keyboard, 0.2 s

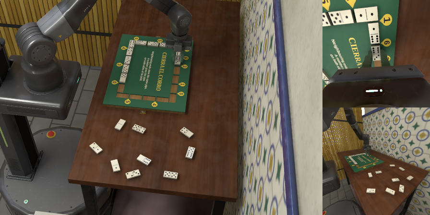R 93 1340 1467, 0 100 0, 99 0 -13, 23. Base. Camera 1373, 1 75 66, 100 -1 0

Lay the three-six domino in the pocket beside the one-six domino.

> f3 x10
